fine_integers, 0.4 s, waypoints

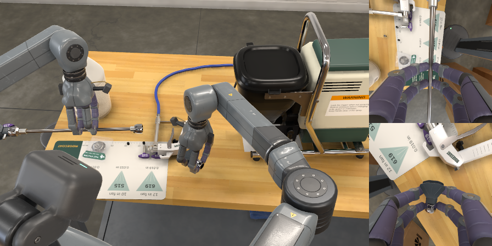R 637 25 70, -7 4 -100, 99 -13 -8, 21, tips 22 -18 176, 22 22 175, -22 22 176, -22 -22 175. L 516 325 229, -17 -7 -98, -90 -40 18, 3, tips 22 11 175, 22 -11 175, -22 -12 175, -22 11 175. Camera -63 -275 1090, 61 29 -74, 40 -91 -2
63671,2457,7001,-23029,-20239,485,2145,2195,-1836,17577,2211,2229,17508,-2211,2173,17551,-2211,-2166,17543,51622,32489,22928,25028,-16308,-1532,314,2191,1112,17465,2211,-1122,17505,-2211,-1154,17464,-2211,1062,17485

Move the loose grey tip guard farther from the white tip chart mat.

65694,2774,7390,-28292,-12657,171,585,2199,-840,17179,2211,939,17107,-2211,574,16952,-2211,-677,16957,51620,32501,23061,25066,-16318,-1618,0,2172,-1861,15726,2311,2981,14908,-2111,3234,14281,-2111,-2946,14884
